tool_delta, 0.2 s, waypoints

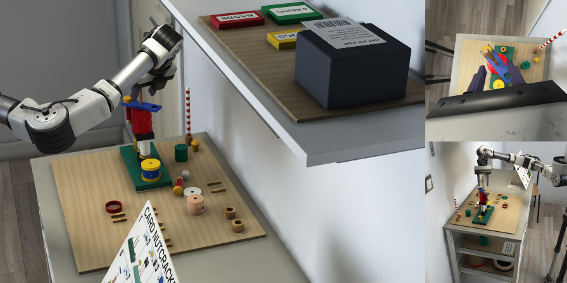R -188 788 1712, -34 82 46, 81 0 59, 46. Base. Camera 1044, 0 48 88, 100 1 0

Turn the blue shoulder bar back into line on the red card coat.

R503502501511501485500 B500500500
